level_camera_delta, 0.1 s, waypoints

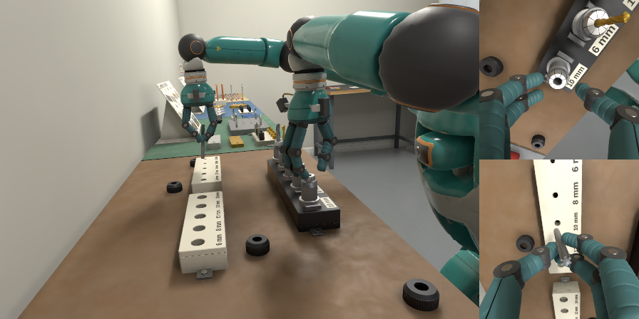R -119 182 901, 0 100 1, 100 0 6, 0, tips 0 -7 145, 12 11 147, -12 1 143. L 123 197 609, 0 100 -1, 84 0 54, 38, tips 0 28 145, 12 -26 146, -12 -27 147. Base. Camera 1175, -2 27 96, 100 7 0

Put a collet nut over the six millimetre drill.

R571485412500500500501t500512494i500484493m500498499 L536516407499457500513t500506500i500493500m500493500 B500500500
